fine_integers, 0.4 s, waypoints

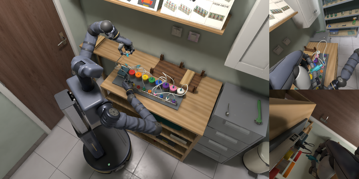R 420 109 991, 84 54 -13, -54 84 -4, 1, tips 18 35 106, 19 57 108, 6 44 63, -10 42 56, -22 41 51. L 364 18 1392, -12 -27 -96, -91 41 0, 2, tips 19 -34 106, 18 -57 108, 7 -45 63, -11 -44 55, -22 -42 50. Base. Camera -60 -730 2204, 31 49 -81, 83 -56 -3
42004,10949,99097,-5128,16336,3971,58,1822,3527,10572,1891,5739,10780,640,4431,6302,-1028,4193,5633,-2180,4146,5122,36411,1807,139184,15596,-24236,2324,216,1855,-3392,10624,1844,-5700,10778,654,-4516,6281,-1056,-4361,5549,-2215,-4176,5026,0,0,0

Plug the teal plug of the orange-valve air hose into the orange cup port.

51964,14307,102039,-3319,17545,2619,0,1989,5168,9617,2184,4076,9718,641,4433,6294,-1048,4214,5615,-2111,4060,5193,45308,-1401,135318,14910,-27429,176,0,1926,-4900,9869,2142,-4251,9819,656,-4515,6291,-1078,-4388,5536,-2175,-4176,5028,-2,0,1
